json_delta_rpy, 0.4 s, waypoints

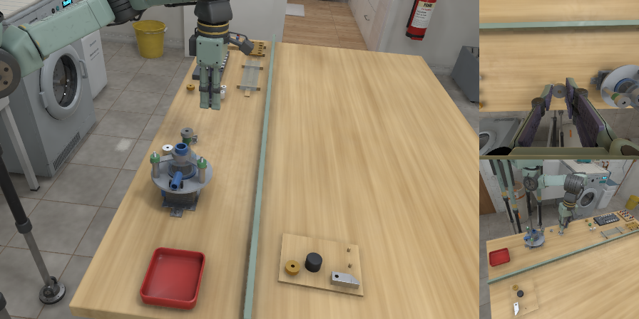R 708 -79 993, 0 -1 -100, -29 -96 1, 23. Camera 617 -852 1413, 17 78 -60, 98 -16 6

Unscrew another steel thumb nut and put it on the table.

{"arm": {"position": {"x": 12.1, "y": 63.4, "z": -77.7}, "rotation": {"roll": 0.4, "pitch": -0.1, "yaw": -47.1}, "grip": 0.00}}
